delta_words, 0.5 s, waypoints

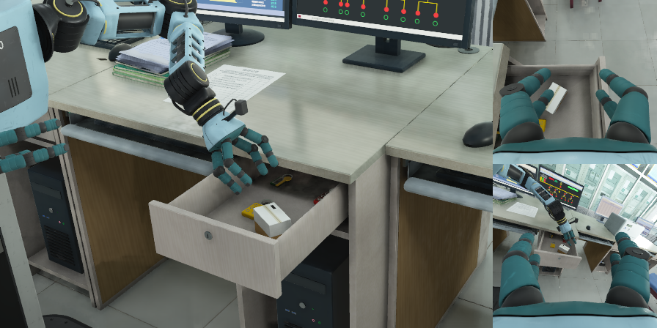R -350 442 970, 72 7 69, 67 -36 -65, 112, tips 19 -66 131, 19 66 131, -19 66 131, -19 -66 131. L -33 653 1211, 54 73 -41, -60 0 -80, 68, tips 19 42 131, 19 -42 131, -19 -42 131, -19 43 132. Camera 841, -3 46 89, 100 7 0

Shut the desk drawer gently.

R near 1 tipaway 0 L left 72 down 24 near 120 ccw 34 tipleft 1 close 1i500500500m500500500r500500500
